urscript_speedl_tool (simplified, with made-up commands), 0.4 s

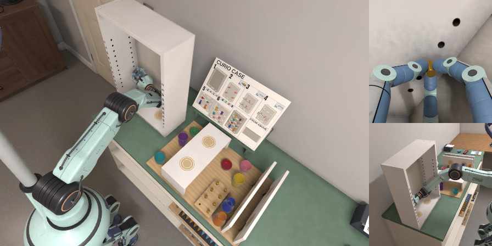R -230 908 996, -58 -1 81, 81 0 58, 7, tips 0 -12 146, 10 6 146, -10 5 146. Base. Camera 1071, 5 82 57, 100 -7 0

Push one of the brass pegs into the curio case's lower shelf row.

speedl(in_tool([0.000, -0.004, 0.018, 0.00, 0.00, 0.00]), a=5)
rq_move(215)
set_thumb([0.000, 0.000, 0.000])
set_index([0.000, 0.000, 0.000])
set_middle([0.000, 0.000, 0.000])
set_base([0.000, 0.000, 0.000])
